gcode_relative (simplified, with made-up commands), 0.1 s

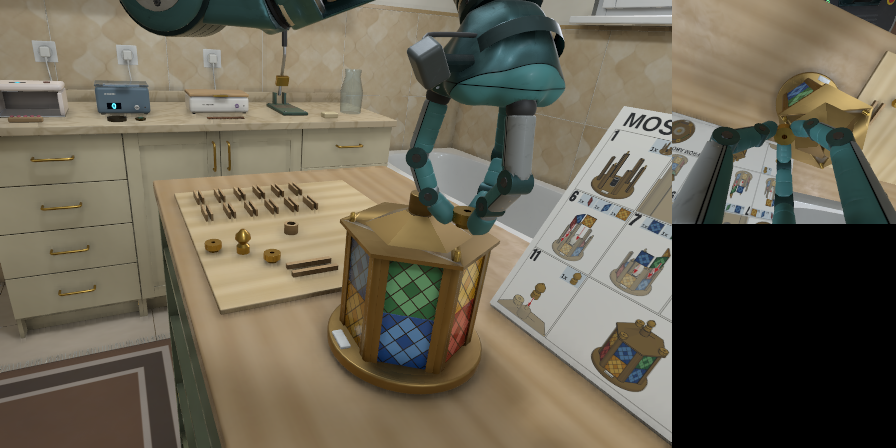R 336 -474 192, 1 0 -100, 52 85 0, 18, tips 0 -17 152, 15 9 152, -14 8 152. Base. Camera -7 -637 324, 68 63 -39, 70 -71 7

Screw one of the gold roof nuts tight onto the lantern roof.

G91 G1 X-0.3 Y1.0 Z-3.2 A0.0 B0.0 C0.0 S2.9
